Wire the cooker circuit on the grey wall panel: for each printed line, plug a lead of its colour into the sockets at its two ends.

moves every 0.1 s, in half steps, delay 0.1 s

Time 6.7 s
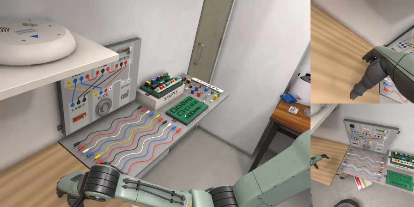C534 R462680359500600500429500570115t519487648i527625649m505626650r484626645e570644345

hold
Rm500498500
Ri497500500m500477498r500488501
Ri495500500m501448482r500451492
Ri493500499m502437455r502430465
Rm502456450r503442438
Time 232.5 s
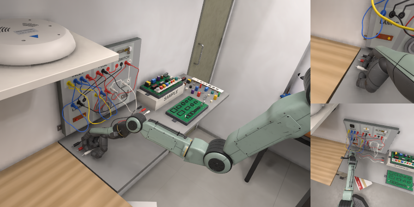C534 R457700434467587464421495561009t522537628i524576631m508553590r487548580e580654404

R503504497495500494500
R503502499t500499501
R503502499499500497500
hold
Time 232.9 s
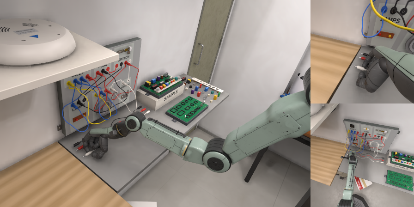C534 R457701433470587462421500561008t523538628i524576631m508553590r487548580e580653404

Rt500498501
Rt499500501i500498500
R496502501t499504500i500495500
R494502500
Rt500503500i501495500
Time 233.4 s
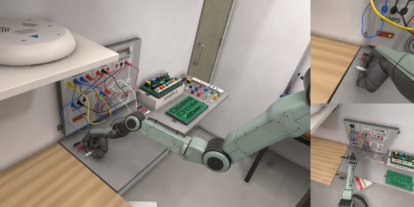C534 R457701433471587461421500561006t522538629i524574631m508553590r487548580e579653405

Rt500502500i501495500
Ri501495500
Rt500503501i501495500
Rt500500499i500499499m500500499
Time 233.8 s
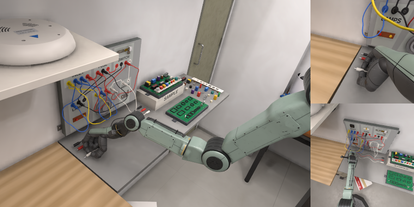C534 R457701433471587461421500561000t523541628i525568631m508553590r487548580e579653405

Rt500503498i500497497m500500497r500501497
R501500498t500505497i500495496m500499496r500500496
R517488486t500504499i501496498m500500496
R534474473m500500496r500500497
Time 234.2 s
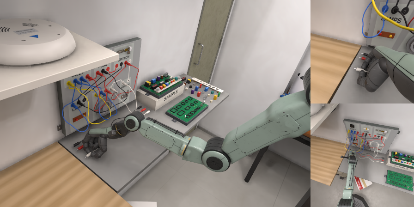C534 R457701433471588462421500561000t522542628i525567630m508553587r487549577e579653405

R551464457t500503499m500500496r500500497
R564458449499500502500m500500496r500500497
R569438467496506505500t501504498i500495498m500500496r500501497
R565414493492514512500t501505498m500500496r500501497
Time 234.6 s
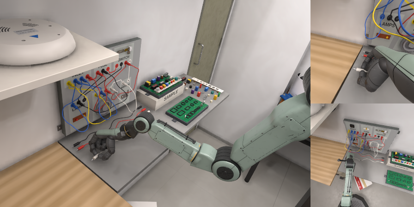C534 R468694425470587462421499562000t522542628i525567630m508553582r487548573e590659399

R557398520490518518500m500500497r500501497
R549390538488522519500t501506498i501494498m500501497r500501497
R544384547487524521500
R543384549486522523500i501494497m500501498r500501498
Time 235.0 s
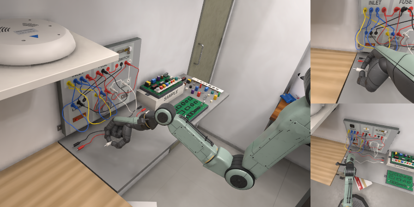C534 R480672428454580462431495572000t522542628i525567631m508553577r487550569e602663396

R543382549488522524500
R543384549488522524500
R541384549488518524500
R539382548488516526500
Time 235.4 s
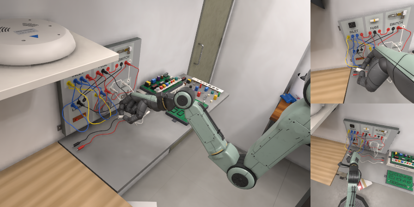C534 R489646439435567465446492584000t522542629i525566631m508554576r486551567e604663397

R538380546488514526500
R537382543488512524500
R537382543490510524500
R537382543490508524500
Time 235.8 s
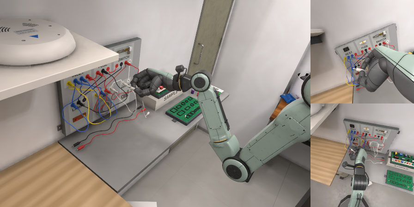C534 R497619449420550467457491590000t522542629i525566631m508554575r486551567e601661404

R535382542491506522500i501496498r500501500
R535382542493506521500i501495497
R539394548490508518500
R546410554485510514500
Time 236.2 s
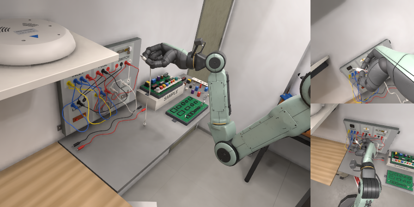C534 R504592459411533469464491593000t522542628i525566631m508554575r486552567e594655418

R547470559475516507500
R544550560463522497500
R542600559457526491500
R539612556457526491500i501496498
